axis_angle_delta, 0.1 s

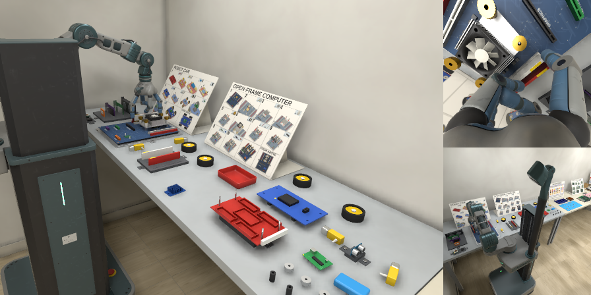R 231 -507 67, 0 0 -100, 100 1 0, 0, tips 0 8 146, 74 0 161, 0 -22 99, -73 0 161. Base. Camera -1248 165 558, 73 -57 -39, -60 -80 5

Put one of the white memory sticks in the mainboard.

position: 0.0 0.0 -0.4; thumb: 0.0 0.2 -0.2; index: -1.9 0.0 0.2; middle: 0.0 -0.2 0.0; ring: 1.9 0.0 0.1
base: 0.0 0.0 0.0
